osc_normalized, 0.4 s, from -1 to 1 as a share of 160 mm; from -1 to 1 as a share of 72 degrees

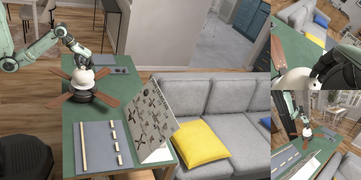R 501 -79 233, -1 -1 -100, 94 -34 0, 26, tips 20 34 149, 31 78 149, 8 79 149, -13 51 67. Base. Camera 172 -1248 1014, 43 68 -60, 89 -42 16

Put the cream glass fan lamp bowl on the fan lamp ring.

[-0.007, 0.006, -0.030, -0.005, 0.009, -0.007, 0.81, 0.000, 0.000, 0.000, 0.000, 0.000, 0.000, 0.000, 0.000, 0.000, 0.000, 0.000, 0.000, 0.000, 0.000, 0.000]
